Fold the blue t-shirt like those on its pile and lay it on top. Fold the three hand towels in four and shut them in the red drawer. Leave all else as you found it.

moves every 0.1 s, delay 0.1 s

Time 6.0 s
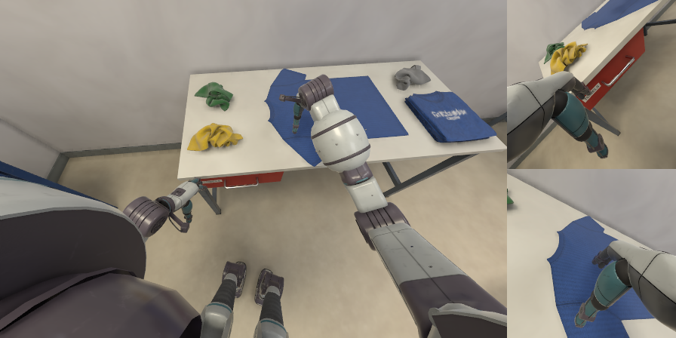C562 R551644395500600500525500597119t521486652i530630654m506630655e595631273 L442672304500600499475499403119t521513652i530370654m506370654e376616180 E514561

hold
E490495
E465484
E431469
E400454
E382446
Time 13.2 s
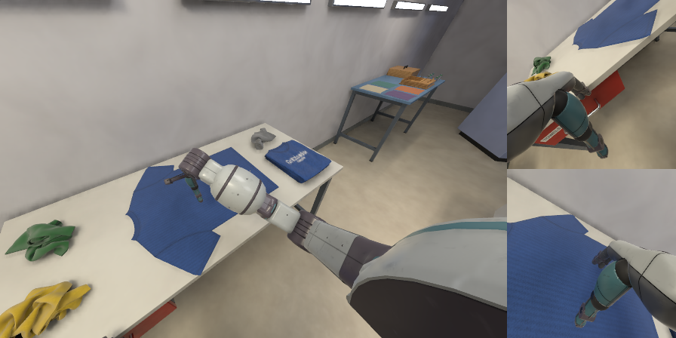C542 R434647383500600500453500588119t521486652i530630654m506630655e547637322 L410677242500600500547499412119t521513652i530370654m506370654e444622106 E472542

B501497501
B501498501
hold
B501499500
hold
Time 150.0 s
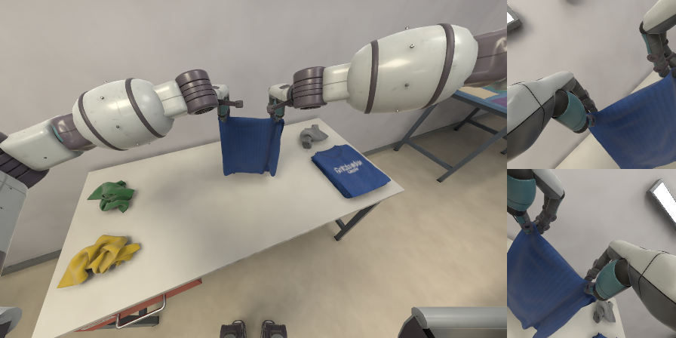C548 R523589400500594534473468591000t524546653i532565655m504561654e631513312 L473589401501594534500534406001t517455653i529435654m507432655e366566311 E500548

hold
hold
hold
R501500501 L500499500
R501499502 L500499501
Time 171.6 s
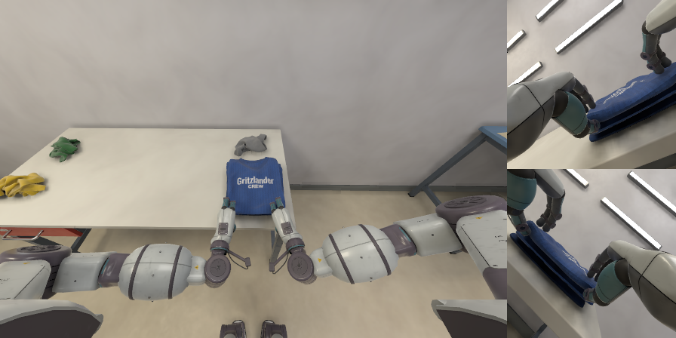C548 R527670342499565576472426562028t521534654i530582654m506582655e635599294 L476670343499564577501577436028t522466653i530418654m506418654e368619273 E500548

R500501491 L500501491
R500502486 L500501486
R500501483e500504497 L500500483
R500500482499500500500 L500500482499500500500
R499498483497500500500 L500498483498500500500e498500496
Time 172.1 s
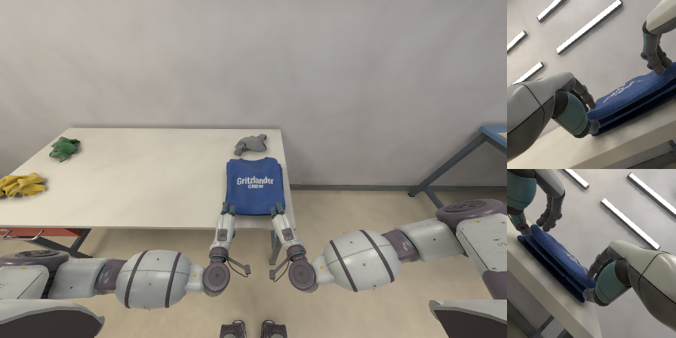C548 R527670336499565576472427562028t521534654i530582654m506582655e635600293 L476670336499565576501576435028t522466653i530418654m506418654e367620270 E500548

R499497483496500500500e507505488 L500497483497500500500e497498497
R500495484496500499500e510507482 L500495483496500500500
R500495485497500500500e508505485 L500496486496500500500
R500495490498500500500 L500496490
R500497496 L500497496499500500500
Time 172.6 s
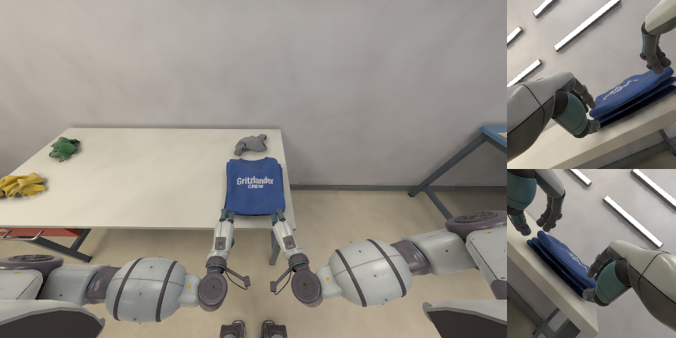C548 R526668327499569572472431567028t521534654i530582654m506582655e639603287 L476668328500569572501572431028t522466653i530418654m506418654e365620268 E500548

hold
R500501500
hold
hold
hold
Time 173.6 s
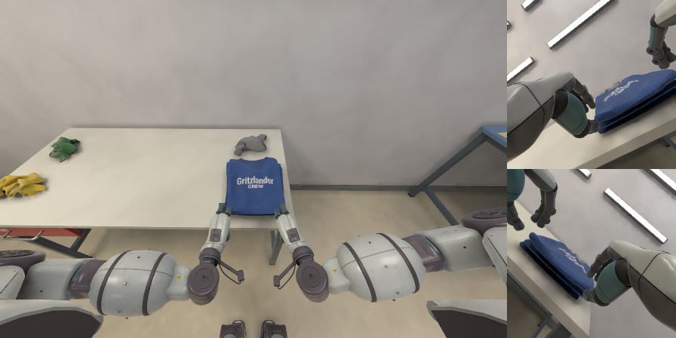C548 R530661329500576565474437573028t521534654i530582654m506582655e643597286 L473661330502575566496566425028t522466653i530418654m506418654e360613268 E500548

R514475519488502501500e518465497 L490475518489507500500
R514477521489502501500e517467497 L494478519490508501500
R515481522490502501500e515470497 L498482520490509502500
R515483524490502501500e513472497 L500484520491509502500
R516483528491503501500e511472497 L500483522492508502500
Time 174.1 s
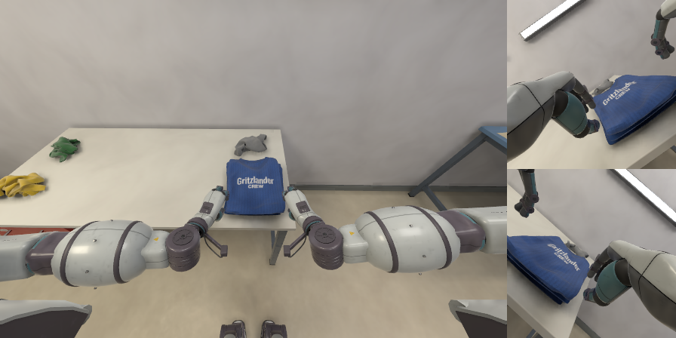C548 R537650339501588548478453586028t521534654i530582654m506582655e652579285 L470650340508587549483550415028t522466653i530418654m506418654e349593272 E500548

R515484530492503501500e508473498 L499484522493509503500
R516485532492503501500e507474499 L500485523493509503500
R516487534491503501500e505476501 L500487524492509503500
R516488536491503501500e504478503 L501488525492509503500
R516487540492503502500e502479504 L501487527493509502500
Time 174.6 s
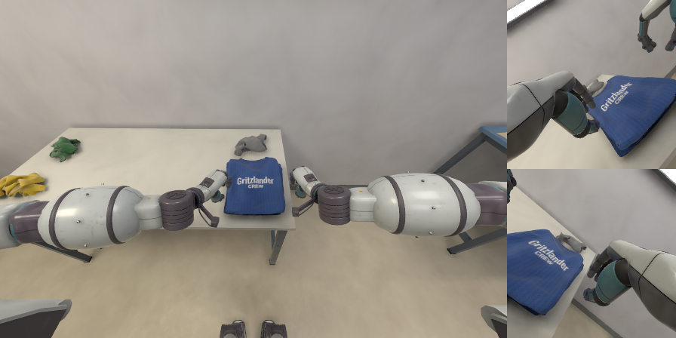C548 R546643356501594533484468593028t521534654i530582654m506582655e656565284 L470643352510593535466536413028t522466653i530418654m506418654e346579278 E500548

R517489541492503502500e500481506 L502489527493509502500
R517489543492502501500 L502490528493508503500
R517491545492502501500 L502492528492508503500
R518493548492503501500 L503494529492509502500
R518495548492503501500e490485518 L504495529493509502500e511478523
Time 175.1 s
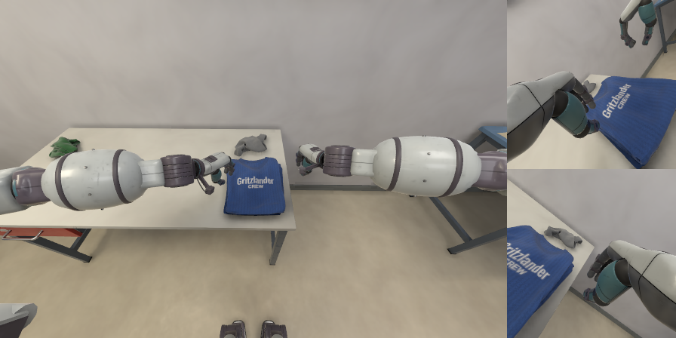C548 R555637379500598518489482598028t521534654i530582654m506582655e655555288 L471637366509598520451522416028t522466653i530418654m506418654e348568288 E500548

R514497541493502501500 L503497525494507502500e511481521
R510497530496502501500 L502498518496504502500e509487515
R506499514498501500500 L501499508498502501500
L500498502
R500499499 L500499499
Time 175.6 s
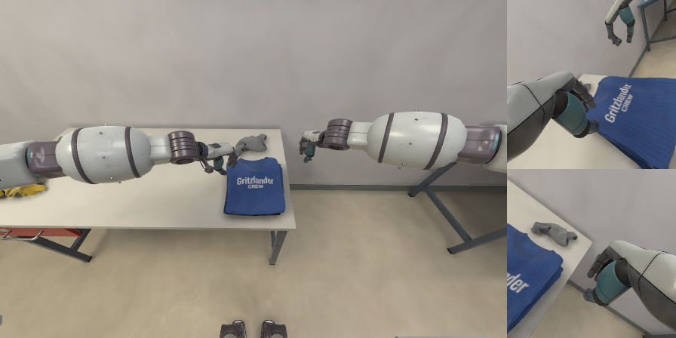C548 R561637394499600508492492599028t521534654i530582654m506582655e651550295 L473637375508599511442514419028t522466653i530418654m506418654e353560296 E500548

hold
hold
hold
R501501501 L500501501
R500501500
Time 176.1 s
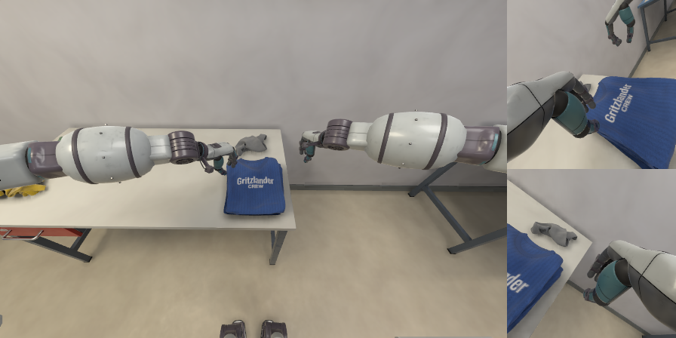C548 R560637394499600508492492599028t521534654i530582654m506582655e651550295 L473637375508599512443514419028t522466653i530418654m506418654e353560297 E500548

R500501500
hold
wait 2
B500501500
B502504500
B504508500
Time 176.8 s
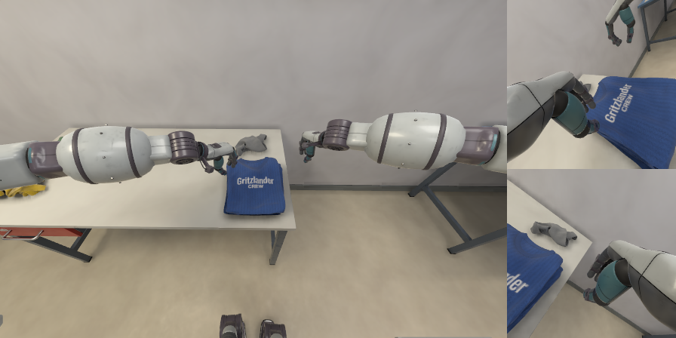C548 R561637395499600509492491599028t521534654i530582654m506582655e651550296 L473637375508599512443514419028t522466653i530418654m506418654e353560297 E500548

B505513500
B507517500
B509521500
B510524500
B511527500
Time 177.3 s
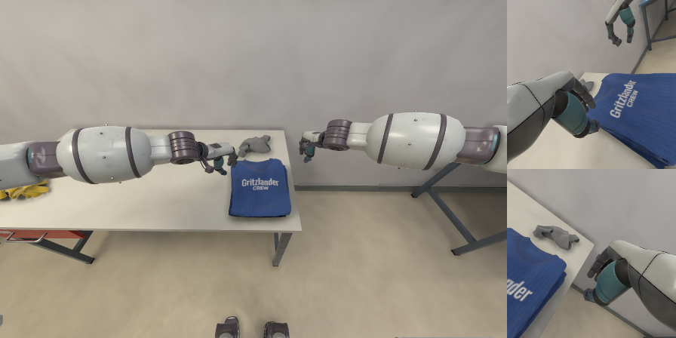C548 R560637395499600509492491599028t521534654i530582654m506582655e651550296 L473637375508599512443514419028t522466653i530418654m506418654e353560297 E500548

B513530500
B514532500
L499501501 B515534500
B516536501
B516538501
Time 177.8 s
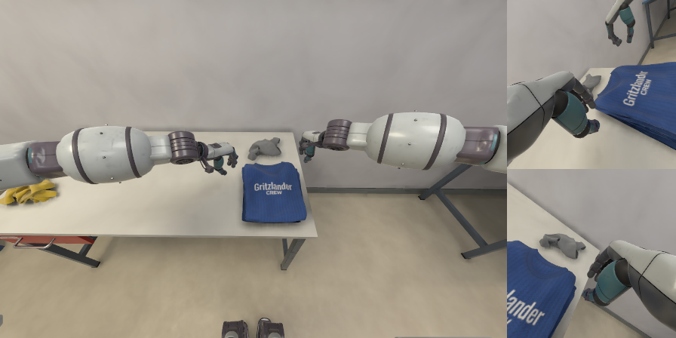C548 R561637395499600509492491599028t521534654i530582654m506582655e651550296 L473637375508599512443514419028t522466653i530418654m506418654e353560297 E500548

B516538500
B516538500
B516538500
B516537500
B515535500
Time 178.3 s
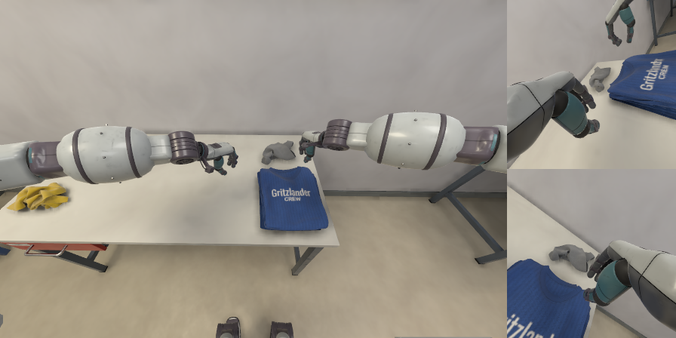C548 R561637395499600509492491599028t521534654i530582654m506582655e651550296 L473637375508599512443514419028t522466653i530418654m506418654e353560297 E500548

B514533500
B513531500
B512529500
B511526500
B510522500
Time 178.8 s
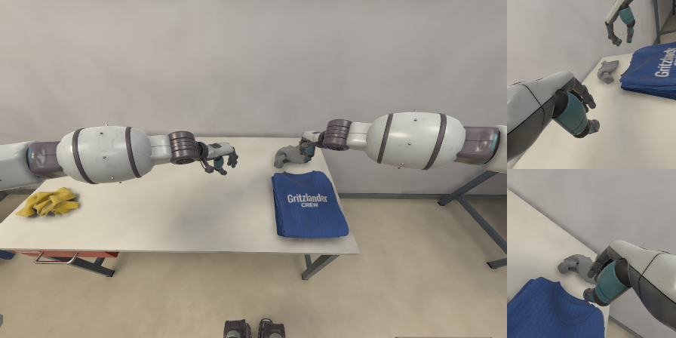C548 R561637395500600509492491599028t521534654i530582654m506582655e651550296 L473637375508599512443514419028t522466653i530418654m506418654e353560297 E500548

B508518500
B506515500
B504511500
B503506500
hold
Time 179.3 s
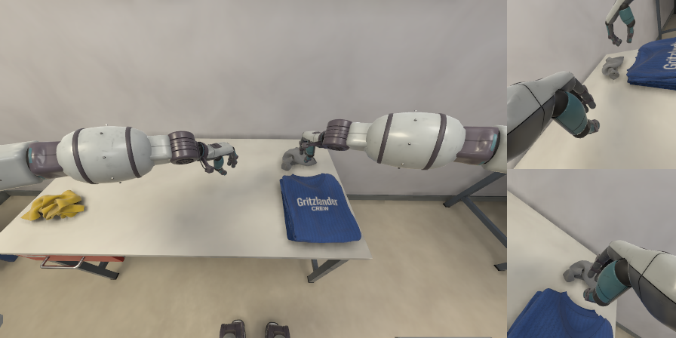C548 R561637394500600508492492599028t521534654i530582654m506582655e651550296 L473637375508599511443514419028t522466653i530418654m506418654e353560297 E500548

hold
hold
hold
hold
hold
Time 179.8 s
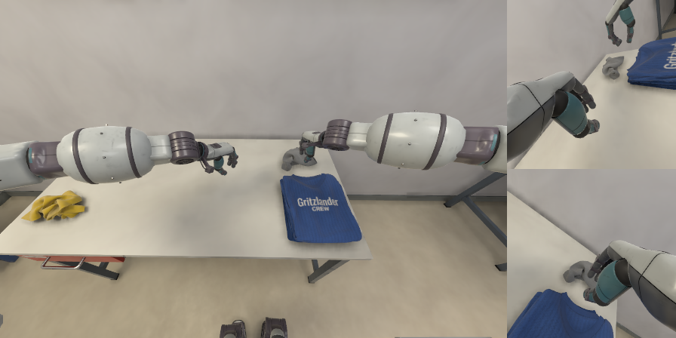C548 R560637395499600509492491599028t521534654i530582654m506582655e650550296 L473637375508599512443514419028t522466653i530418654m506418654e353560297 E500548

hold
hold
hold
R506503507t500498500i500502500m500502500
R513506516t500494500i500506500m500505500
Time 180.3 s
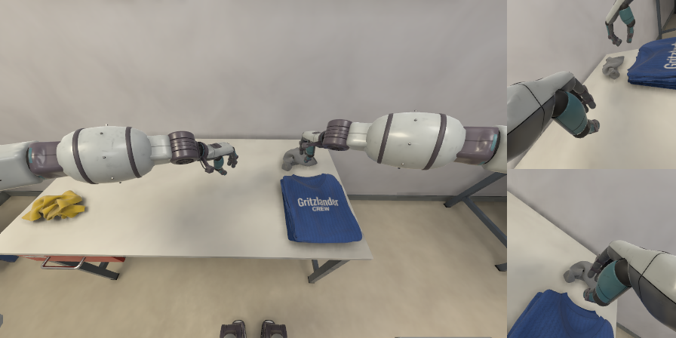C548 R561637395499600509492491599028t521534654i530582654m506582655e651550296 L473637375508599512443514419028t522466653i530418654m506418654e353560297 E500548

R520510526t500491500i500509500m500509500
R525512533t500490500i500510500m500510500
R528513535t500491500i500509500m500509500e494501508
R529513535e493500509
R529513536e492502510
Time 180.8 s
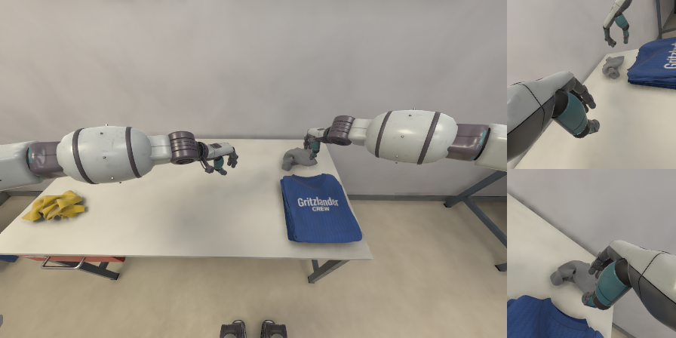C548 R572642409499600508492492599050t521523654i530594654m506594655e649551298 L473637375508599512443514419028t522466653i530418654m506418654e353560297 E500548

R529513535e490504512
R529514535e489504513
R528512536e487504514
R528513536e485506516
R528513534e484506516
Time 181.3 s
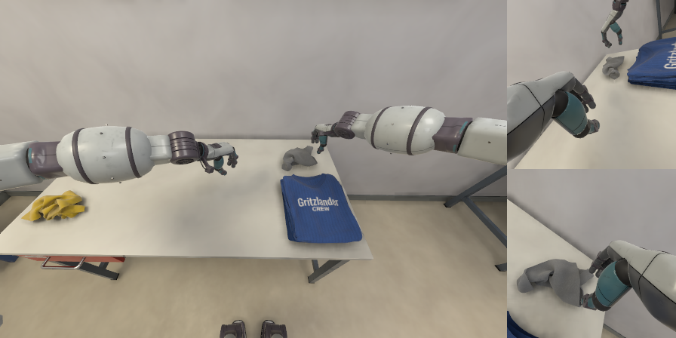C548 R587649428499600508492492599056t521520654i530596654m506596655e643553306 L473637375508599512443514419028t522466653i530418654m506418654e353560297 E500548

R523511527e486506514
R516506521e489505510
R508503511e494503505
Re498502501
hold
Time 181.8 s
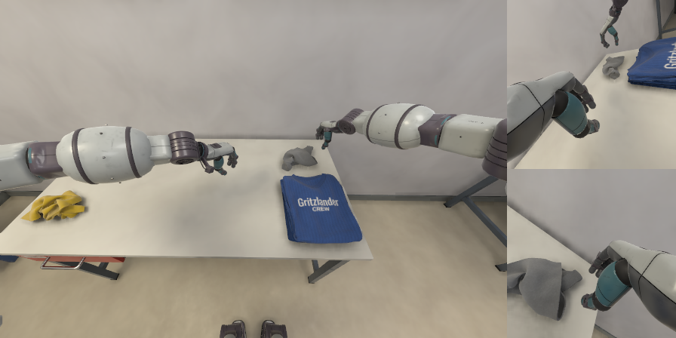C548 R598654441499600508492492599056t521520654i530596654m506596655e636555312 L473637375508599512443514419028t522466653i530418654m506418654e353560297 E500548

hold
hold
hold
R500500500
hold
